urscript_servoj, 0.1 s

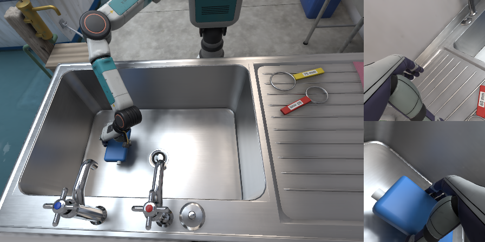R joints 98 44 -122 75 66 -79 130, 599 -421 71, 0 0 -100, 1 -100 0, 87, tips 15 -4 122, 21 100 120, 4 96 123, -12 96 120, -28 94 102. L joints 112 56 -62 87 83 -94 18, 586 316 520, 0 0 -100, -98 20 0, 93, tips 15 10 122, 21 -103 119, 4 -105 123, -13 -106 119, -28 -102 98. Torso joints 270. Camera 946 -63 886, -49 -9 -87, -4 100 -8
servoj([1.7063, 0.7763, -2.1321, 1.3119, 1.1433, -1.3855, 2.2718]) # right
rq_move(17) # right
set_thumb([0.015, -0.004, 0.122]) # right
set_index([0.021, 0.100, 0.120]) # right
set_middle([0.004, 0.096, 0.123]) # right
set_ring([-0.012, 0.096, 0.120]) # right
set_little([-0.028, 0.094, 0.102]) # right
servoj([1.9624, 0.9816, -1.0906, 1.5127, 1.4556, -1.6467, 0.3151]) # left
rq_move(0) # left
set_thumb([0.015, 0.010, 0.122]) # left
set_index([0.021, -0.103, 0.119]) # left
set_middle([0.004, -0.105, 0.123]) # left
set_ring([-0.013, -0.106, 0.119]) # left
set_little([-0.028, -0.102, 0.098]) # left
set_torso([0.270])

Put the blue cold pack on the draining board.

servoj([1.7195, 0.7745, -2.1480, 1.3165, 1.1548, -1.3832, 2.2722]) # right
rq_move(57) # right
set_thumb([0.015, 0.021, 0.123]) # right
set_index([0.021, 0.090, 0.122]) # right
set_middle([0.004, 0.088, 0.123]) # right
set_ring([-0.012, 0.093, 0.120]) # right
servoj([1.9578, 0.9837, -1.0917, 1.5154, 1.4551, -1.6427, 0.3156]) # left
set_torso([0.271])
